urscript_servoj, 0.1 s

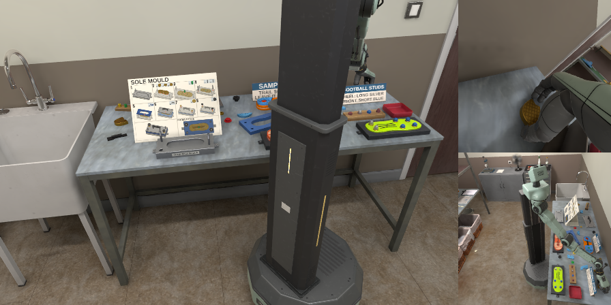R joints -29 42 35 -27 -49 47, 752 308 23, 0 0 -100, 100 -10 0, 72, tips 20 11 148, 30 102 150, 8 101 150, -13 48 80. Torso joints 744. Base. Camera -913 -628 825, 49 66 -57, 79 -61 -4
servoj([-0.5026, 0.7411, 0.6054, -0.4702, -0.8510, 0.8224])
rq_move(96)
set_thumb([0.020, 0.011, 0.148])
set_index([0.030, 0.102, 0.150])
set_middle([0.008, 0.101, 0.150])
set_ring([-0.013, 0.048, 0.080])
set_torso([0.744])
set_base([0.000, 0.000, 0.0000])

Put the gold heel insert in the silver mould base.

servoj([-0.5024, 0.7411, 0.6016, -0.4723, -0.8457, 0.8252])
set_ring([-0.013, 0.048, 0.081])
set_base([0.000, 0.000, -0.0002])
